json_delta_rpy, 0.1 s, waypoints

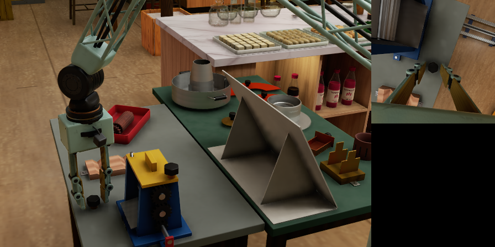R 681 -506 38, 0 0 -100, 99 16 0, 52. Base. Camera 811 558 756, -31 -85 -43, -94 34 1

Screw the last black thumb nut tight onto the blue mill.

{"arm": {"position": {"x": 0.1, "y": 0.0, "z": 0.3}, "rotation": {"roll": 0.1, "pitch": -0.2, "yaw": -0.3}, "grip": 0.12}, "base": {"forward": 0.4, "left": 0.0, "turn_left": 0.0}}
